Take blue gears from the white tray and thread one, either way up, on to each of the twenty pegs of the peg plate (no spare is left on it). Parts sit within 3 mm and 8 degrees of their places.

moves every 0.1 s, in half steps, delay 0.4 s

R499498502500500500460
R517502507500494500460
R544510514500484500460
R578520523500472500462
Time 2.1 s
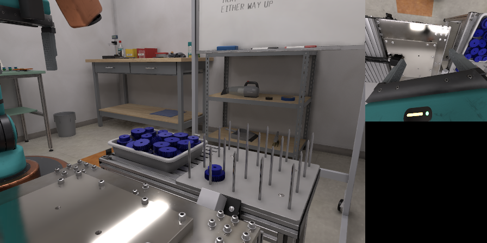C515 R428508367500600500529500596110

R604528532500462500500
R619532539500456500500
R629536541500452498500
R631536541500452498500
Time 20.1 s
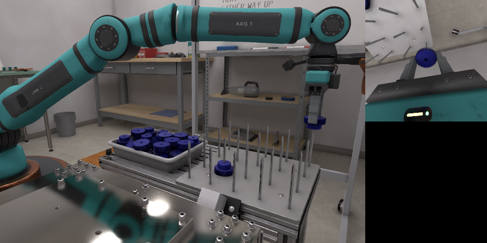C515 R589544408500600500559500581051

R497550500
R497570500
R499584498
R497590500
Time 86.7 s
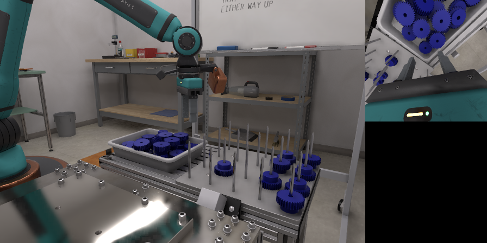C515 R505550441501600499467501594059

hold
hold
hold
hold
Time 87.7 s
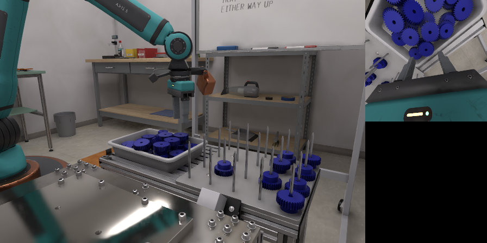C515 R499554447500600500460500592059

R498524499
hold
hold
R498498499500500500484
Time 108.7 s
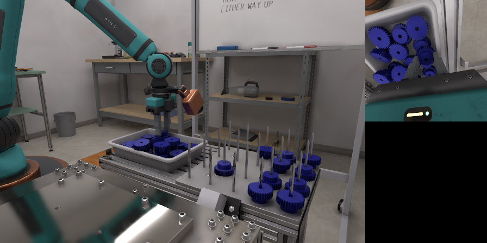C515 R483567458500600500559500581036

R499456498
R502430496
R509414491
R521416485
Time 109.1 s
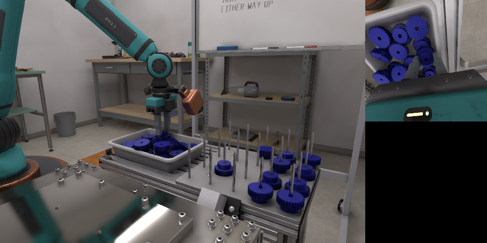C515 R483567458500600500559500581035

R527428480
R524452482
hold
hold
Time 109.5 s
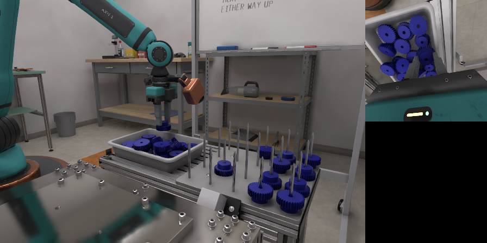C515 R484556458500600500559500581035

hold
hold
R519484486
R542474469
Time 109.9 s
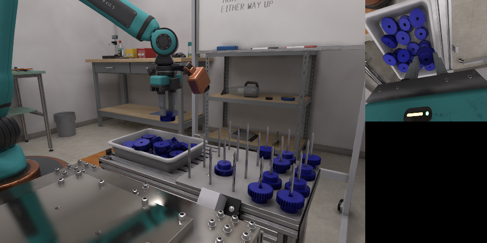C515 R488549455500600500559500581035

R571466451
R590470437
R603478427
R609486425
R610492424
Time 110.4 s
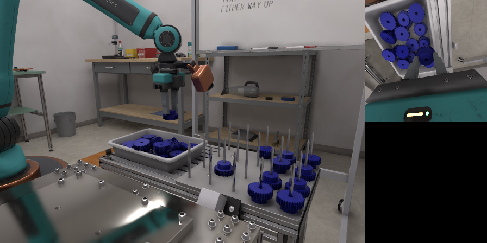C515 R492547453500600500559500581035

R610496424
R611498421
R611500421
R612500423
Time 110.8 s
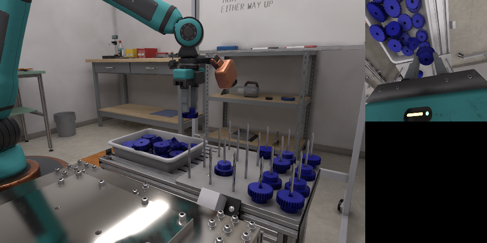C515 R509543441500600500559500581035

R610500424
R609500425
R603500427
R588500438
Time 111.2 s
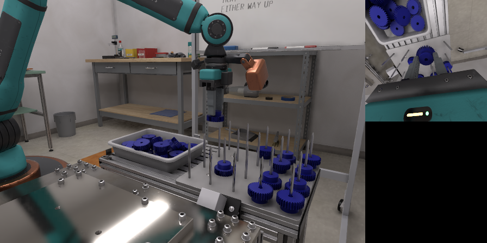C515 R528544428500600500559500581035

R569500452
R540498470
hold
R505496494
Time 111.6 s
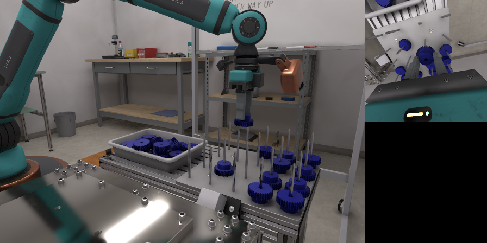C515 R546544416500600500559500581035

R502496499
hold
hold
hold
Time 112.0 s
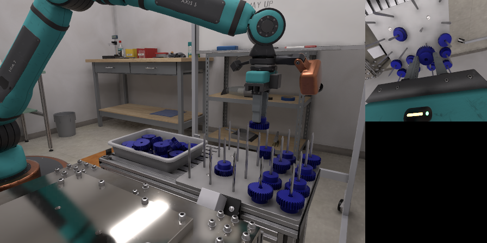C515 R553544411500600500559500581035

R498508501
R498518501
R498526501
R500530500
R498538501
